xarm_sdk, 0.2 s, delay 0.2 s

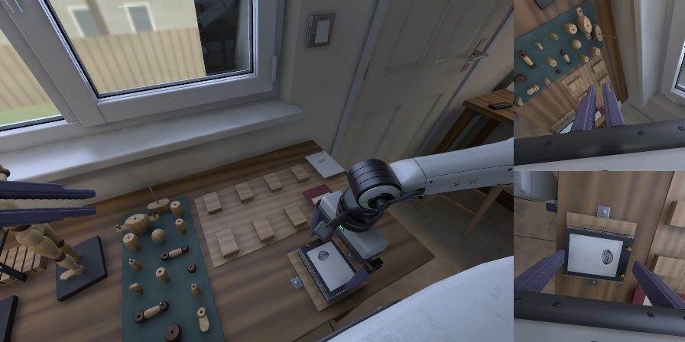R 283 -281 65, 1 0 -100, 100 3 0, 128. L 417 130 319, 46 -45 -77, 81 -15 57, 14. Base. Camera 145 -31 570, 66 -27 -70, -38 -92 0
right.set_servo_cartesian([282.7, -281.2, 65.1, 179.7, 0.0, 91.6])
right.set_gripper_position(850)
left.set_servo_cartesian([416.9, 129.8, 319.1, 143.7, 17.2, 67.5])
left.set_gripper_position(90)
base.move(0.0, 0.0, 0.0)

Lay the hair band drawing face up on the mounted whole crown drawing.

right.set_servo_cartesian([354.9, -334.6, 81.1, 179.8, 0.1, 91.6])
left.set_servo_cartesian([434.5, 185.1, 398.1, 150.3, 21.1, 88.9])
left.set_gripper_position(91)
base.move(-0.2, 0.0, 0.0)
